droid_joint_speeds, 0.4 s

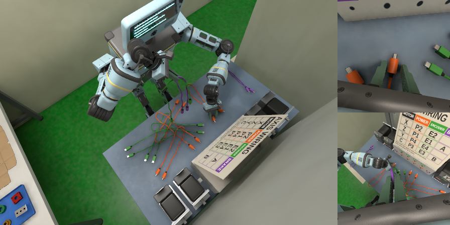R joints 139 31 -57 97 105 -96 27, 434 -80 546, 40 47 -79, 77 -64 0, 5. L joints 91 38 -89 104 48 -62 51, 557 127 27, 46 -19 -87, -38 -92 0, 31. Torso joints 441. Base. Camera 807 -381 1198, -37 23 -90, 64 76 -7

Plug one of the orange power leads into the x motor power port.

[0.00, 0.00, 0.00, 0.00, 0.00, 0.00, 0.00, 1.00, -0.04, -0.02, -0.01, -0.05, -0.04, 0.03, 0.00, 0.71, 0.000, 0.000, 0.000, 0.000]
